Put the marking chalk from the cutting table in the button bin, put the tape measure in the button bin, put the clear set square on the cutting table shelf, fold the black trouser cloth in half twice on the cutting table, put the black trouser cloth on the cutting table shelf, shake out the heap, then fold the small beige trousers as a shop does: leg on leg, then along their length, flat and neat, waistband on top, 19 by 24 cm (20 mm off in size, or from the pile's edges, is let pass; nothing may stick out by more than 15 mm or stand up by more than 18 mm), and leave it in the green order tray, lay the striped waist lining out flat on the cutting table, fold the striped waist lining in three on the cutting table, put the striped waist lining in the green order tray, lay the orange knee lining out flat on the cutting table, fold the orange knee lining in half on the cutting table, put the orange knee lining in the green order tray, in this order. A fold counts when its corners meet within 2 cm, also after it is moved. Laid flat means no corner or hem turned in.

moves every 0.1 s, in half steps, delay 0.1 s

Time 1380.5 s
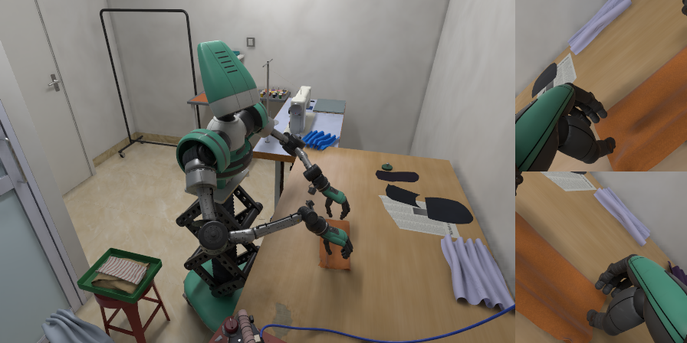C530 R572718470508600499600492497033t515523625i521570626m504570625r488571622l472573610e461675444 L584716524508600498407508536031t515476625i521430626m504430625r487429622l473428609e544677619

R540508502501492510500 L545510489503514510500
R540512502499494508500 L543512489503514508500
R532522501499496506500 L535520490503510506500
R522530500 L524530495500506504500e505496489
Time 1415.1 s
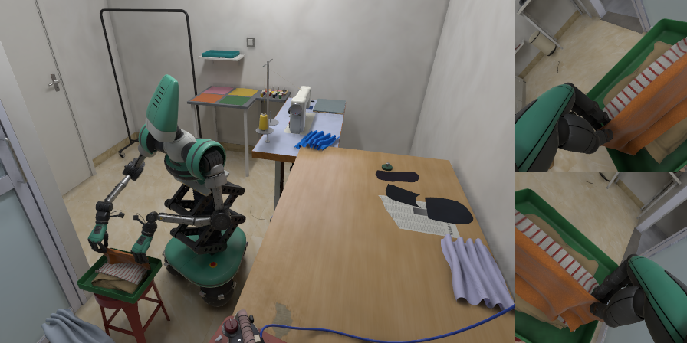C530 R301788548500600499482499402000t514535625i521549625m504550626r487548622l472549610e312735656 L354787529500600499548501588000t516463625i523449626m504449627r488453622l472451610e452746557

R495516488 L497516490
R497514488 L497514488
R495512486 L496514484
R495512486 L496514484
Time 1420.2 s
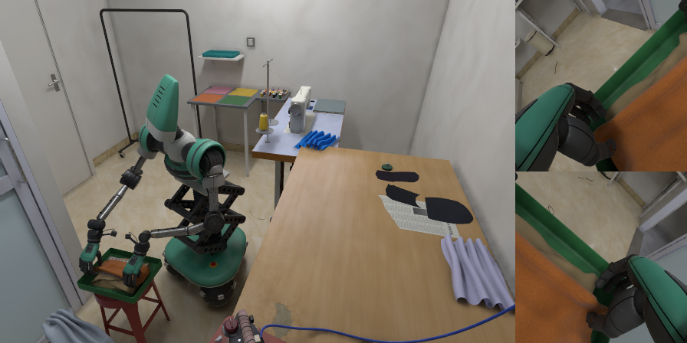C530 R295802529500600499482499402038t515520624i521573625m504573625r488574621l472576609e316736634 L348800511500600499547501588037t515479624i521427625m504427625r488427622l472424609e444745551

R500498496 L498498496
hold
hold
R500500500
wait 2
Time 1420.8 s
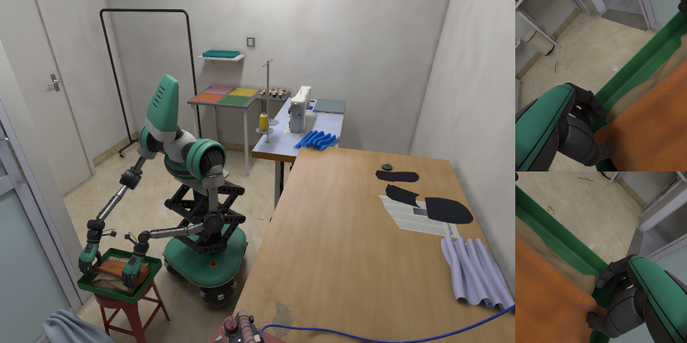C530 R295801529500600499482499402038t515520624i521573625m504573625r488574621l472576609e316735634 L347800510500600499547501588037t515479624i521427625m504427625r488427622l472424609e443745551

R500490502 L500490502
R500478502 L500478502
R500466504 L502466504
R501460508 L503460506
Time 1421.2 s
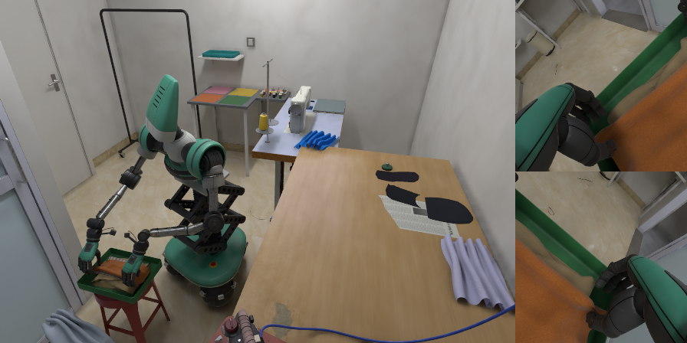C530 R295799529500600499482499402038t515520624i521573625m504573625r488574621l472576609e315735634 L347797510500600499547501588037t515479624i521427625m504427625r488427622l472424609e443745551

R504464522494500501500 L510464519494500503500
R508472535488500501500 L517472532488500505500
R509480543484500504500 L522478540485500508500
R507480544482500504500 L520480540485500510500e540502516
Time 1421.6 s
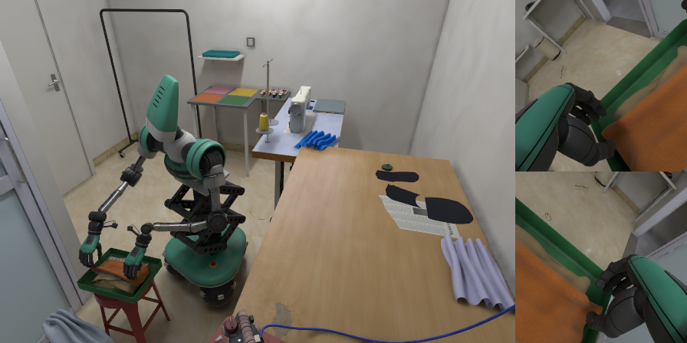C530 R296792534499600493482493402038t515520624i521573625m504573625r488574621l472576609e314736642 L350790515497600494547507588037t515479624i521427625m504427625r488427622l472424609e447745552

R509484545482498502500 L520484540485500508500
R509486545482498502500 L522488540485500508500
R509490545482500504500 L523492542485500510500
R509496547482500504500 L523496544483500510500
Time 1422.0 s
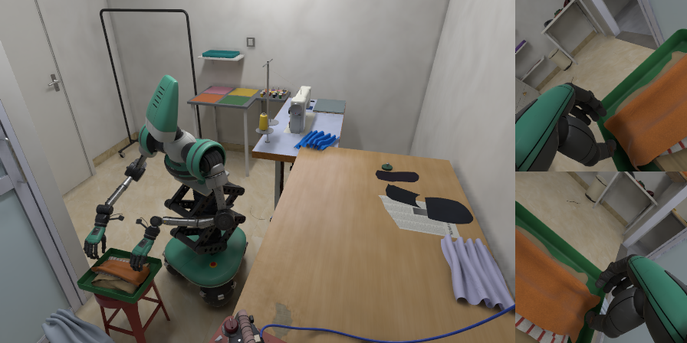C530 R298788543496598480483480404038t515520624i521573625m504573625r488574621l472576609e314736657 L354787523491598482546520586037t515479624i521427625m504427625r488427622l472424609e456745556

R509498549480500502500 L523496544483500508500
R509500547480500502500 L523498544483500508500
R508500537484500504500 L518498534487500507500
R507500525490500501500 L513500525490500505500
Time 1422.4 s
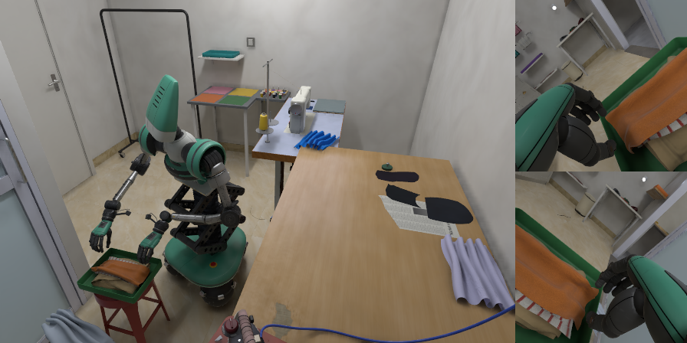C530 R300788552494594466483466408038t515520624i521573625m504573625r488574621l472576609e317735672 L359786532484594470545534583037t515479624i521427625m504427625r488427622l472424609e463745562

R503498514 L505500514494500503500
R500500504498500500500
hold
R500500500
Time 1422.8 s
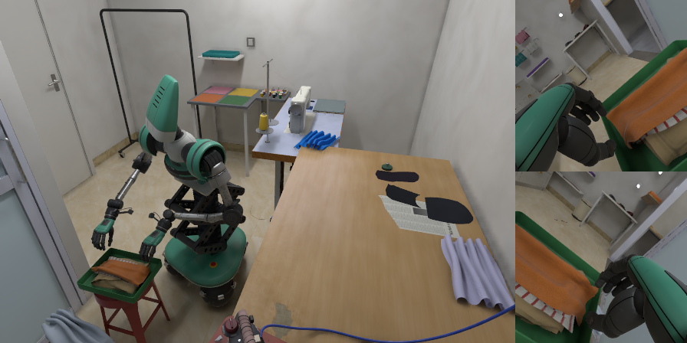C530 R301788555494593463483463409038t515520624i521573625m504573625r488574621l472576609e319734676 L360786534482593467544538582037t515479624i521427625m504427625r488427622l472424609e466744564

Le499496488
Le496492460
Le491486435
L500500500e486480427
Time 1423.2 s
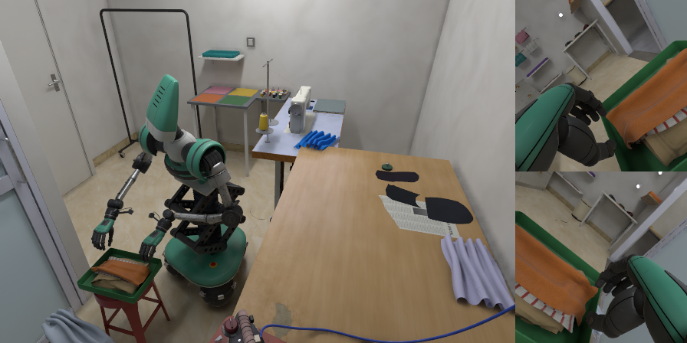C530 R301788555493593463483462409038t515520624i521573625m504573625r488574621l472576609e319734676 L360786534482593467544538582037t515479624i521427625m504427625r488427622l472424609e465744561

Le482476427
Le479474432
Le477474436
L500500500e473472438
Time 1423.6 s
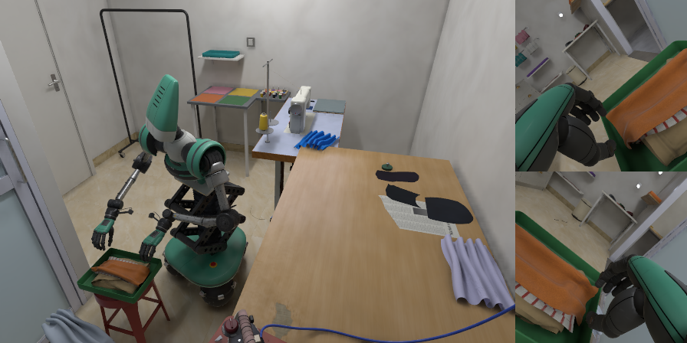C530 R301788555493593463483462409038t515520624i521573625m504573625r488574621l472576609e319734676 L360786534482593467544538582037t515479624i521427625m504427625r488427622l472424609e461739546

Le472472443
Le470470445
R498500500498500500500 L500500500500500500500e473474457
R498500502494500503500 L504500500494500503500e486486479
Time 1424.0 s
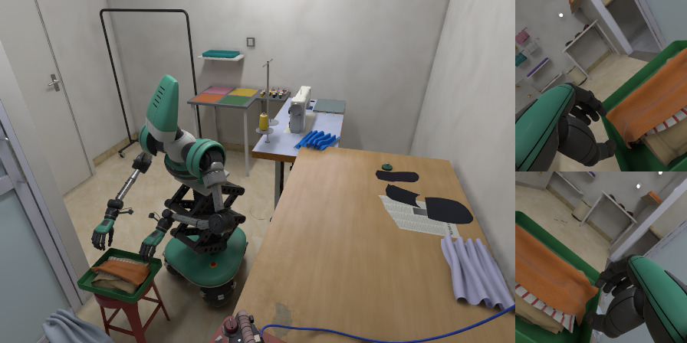C530 R300788555493593463483462409038t515520624i521573625m504573625r488574621l472576609e319734676 L360786534482593467544538582037t515479624i521427625m504427625r488427622l472424609e455733534

R498502504486502503500 L506502501488500505500
R496502504480504504500 L508502501483500510500
R496504504476504505500 L510504501479500512500
R496504504475504507500 L512504501477500512500
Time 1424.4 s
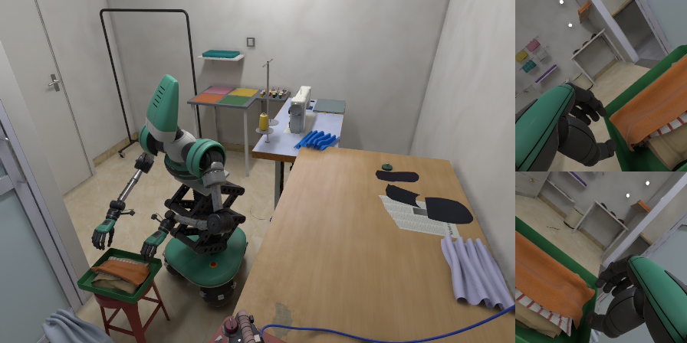C530 R300788555490588453483452414038t515520624i521573625m504573625r488574621l472576609e322735678 L361786533477588458541548577037t515479624i521427625m504427625r488427622l472424609e454732532

R497506506473504507500 L512504501475500513500
R495504507472504505500 L512504501475500513500
R497504506474504505500 L512506503477500512500
R496504504475504507500 L510506501477500512500
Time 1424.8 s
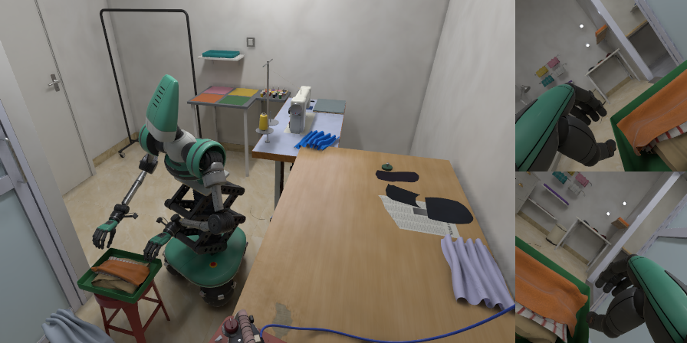C530 R298788555485576437483435426038t515520624i521573625m504573625r488574621l472576609e327737680 L364787533470576443536564567037t515479624i521427625m504427625r488427622l472424609e454734535

R496506504475504507500 L510506501477500512500e491508507
R494506503474504505500 L510504501477500512500
R496506502476504505500 L510504499479500510500
R498504502480502504500 L510504499483500508500
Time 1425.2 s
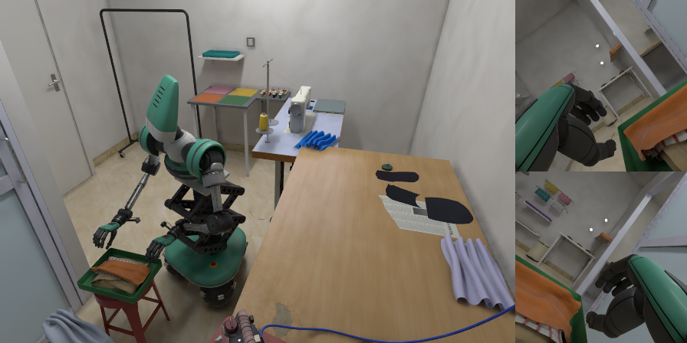C530 R298789556481564426484424438038t515520624i521573625m504573625r488574621l472576609e331740678 L365787532464564433530577557037t515479624i521427625m504427625r488427622l472424609e453736537

R498502502486502503500 L506502499489500507500
hold
L500500500498500500500
R500500500
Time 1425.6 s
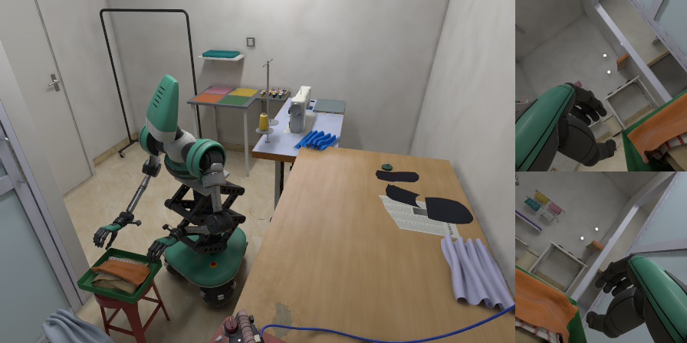C530 R297789556478556420485417446038t515520624i521573625m504573625r488574621l472576609e333741676 L366788532460556427526583550037t515479624i521427625m504427625r488427622l472424609e452737539

hold
R500498500 L500498500
R500486500e506490499 L500488498e500486500
R498470498e508476497 L500472498e498470504
R500456498498500502500e509460493 L500458498498500502500e499454508
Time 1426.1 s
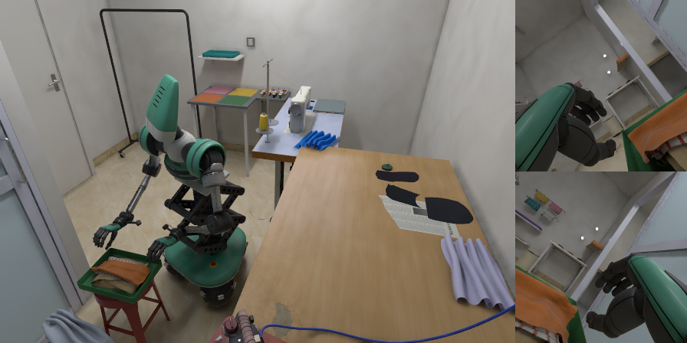C530 R297788556478556420485417446038t515520624i521573625m504573625r488574621l472576609e333741676 L366787532461556427527583549037t515479624i521427625m504427625r488427622l472424609e452737538

R502452500e508454495 L500452502e501448512
R500444500e508450501 L500444500e505444508
R500448502e506452501 L500448500e505446508
R500454500e506454497 L500454500e503450510
